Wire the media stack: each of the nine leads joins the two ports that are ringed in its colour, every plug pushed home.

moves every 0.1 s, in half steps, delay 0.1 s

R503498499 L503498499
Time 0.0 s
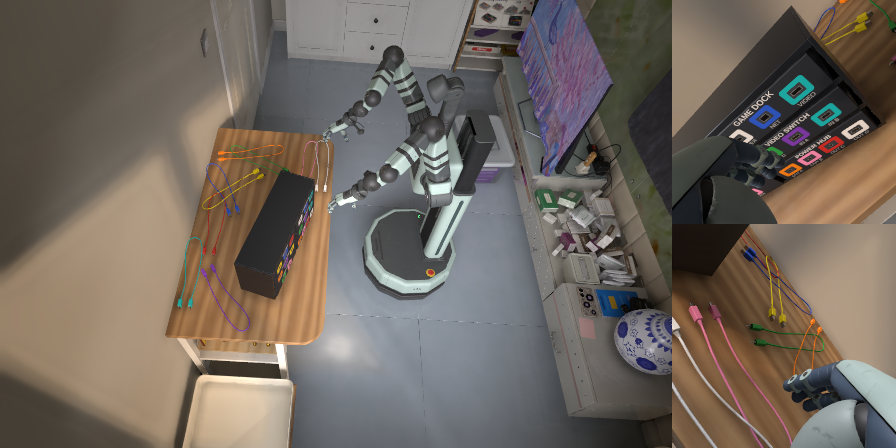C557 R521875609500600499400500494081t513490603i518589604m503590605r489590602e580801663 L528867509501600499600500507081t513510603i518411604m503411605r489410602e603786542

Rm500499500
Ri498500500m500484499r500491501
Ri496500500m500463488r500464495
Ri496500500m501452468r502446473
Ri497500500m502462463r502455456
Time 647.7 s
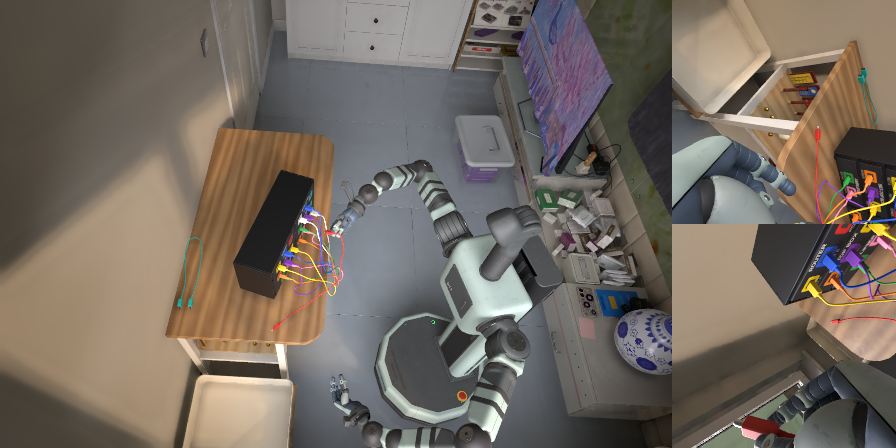C557 R514815448458458419455587479001t513530604i513549605m506538553r492536547e602831528 L521869344477483596552414497015t512480605i513441606m506463562r492466555e606815290

R512584544518508483500
R503584540522512479500
R492582540525518476500
R481580536524522473500
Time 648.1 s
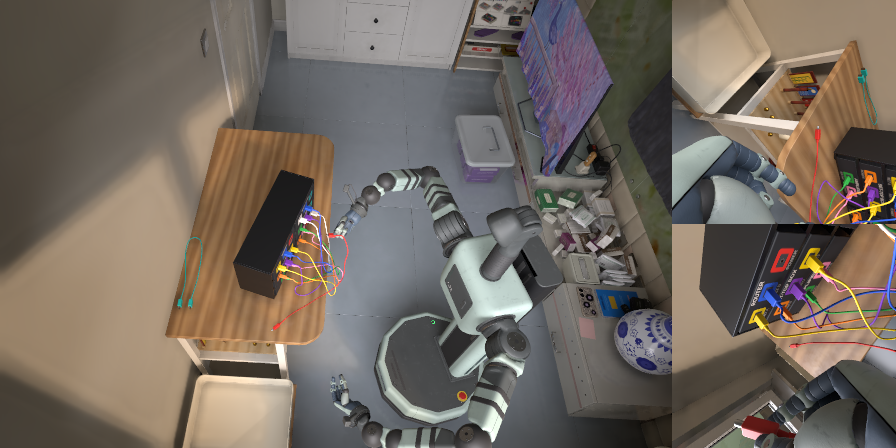C557 R517834458450474417465593492001t513530604i513549605m506538553r492536547e610838528 L521869344477483596552414497015t512480605i513441606m506463562r492466555e606815290

R470578531520528471500
R459576527518534473500
R451570521510538474500
R444560516505540476500
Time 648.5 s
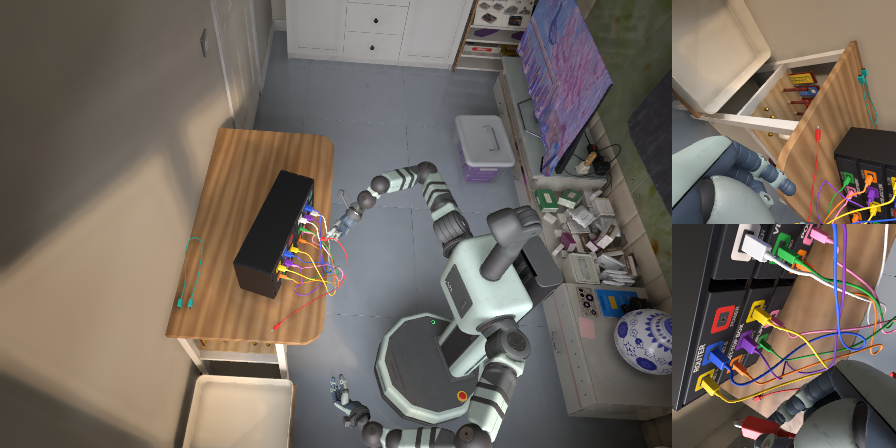C557 R508855466429500430488598513001t513530604i513549605m506538553r492536547e601828528 L521869344477483596552414497015t512480605i513441606m506463562r492466555e606815290

R441548513502542479500
R445534508498538484500
R453522505496532488500
R462510502497524492500
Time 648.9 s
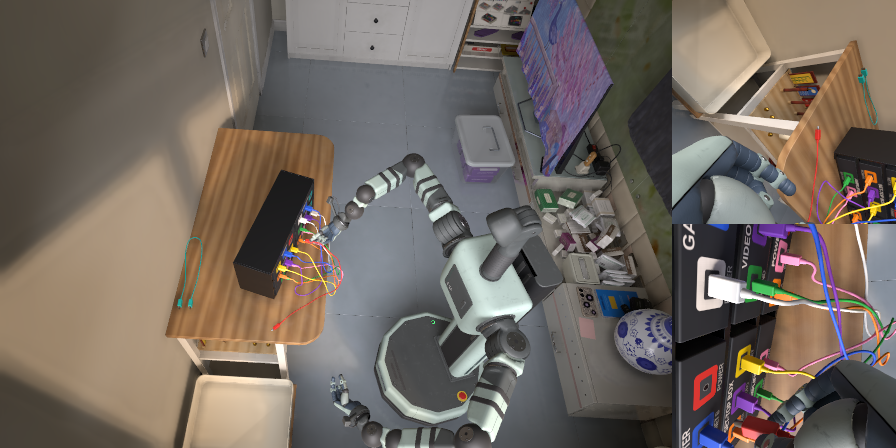C557 R496864469414511450505599514001t513530604i513549605m506538553r492536547e589817525 L521869344477483596551414497015t512480605i513441606m506463562r492466555e606815290

R473504502498516495500
R487502501499510497500
R496498500
R500498500500502500500
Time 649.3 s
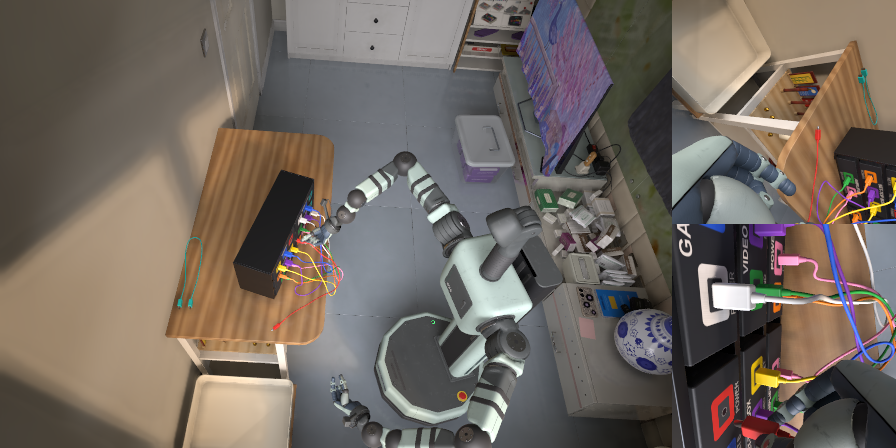C557 R489867470409515462511599511001t513530604i513549605m506538553r492536547e581811521 L521869343477483596552414497015t512480605i513441606m506463562r492466555e606815290

hold
hold
R500500500
R497502501
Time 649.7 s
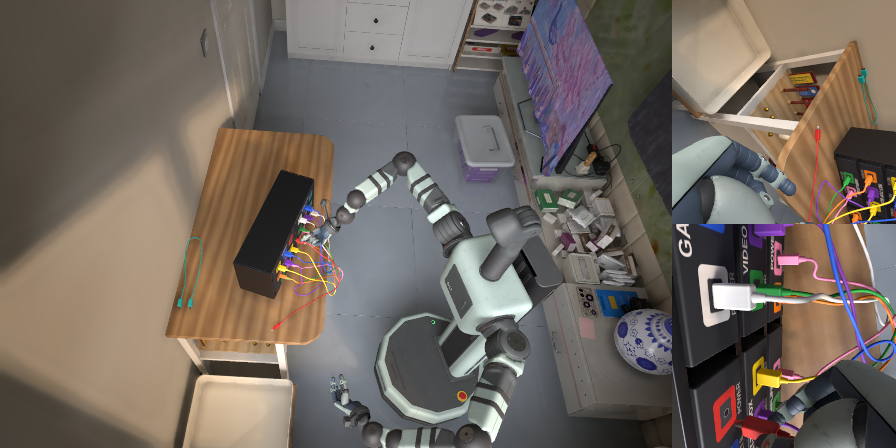C557 R488867470408515463511599511001t513530604i513549605m506538553r492536547e581810520 L521869343477483596552414497015t512480605i513441606m506463562r492466555e606815290

R495506502
R493508501499502502500
R495506502
R497504503
